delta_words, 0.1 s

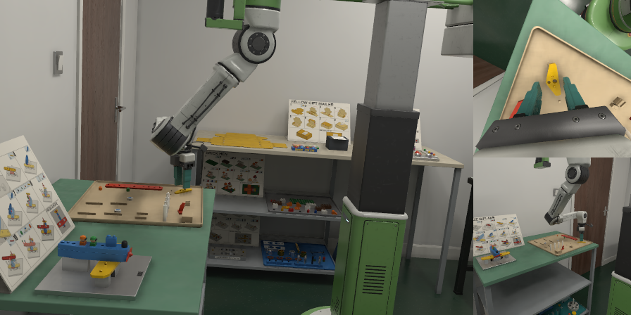R -171 489 1874, 4 100 3, 66 0 -75, 44. Base. Camera 528, 1 20 98, 100 -7 0

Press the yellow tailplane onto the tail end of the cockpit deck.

R down 15 away 1 tipaway 1 tipright 2 B500500500
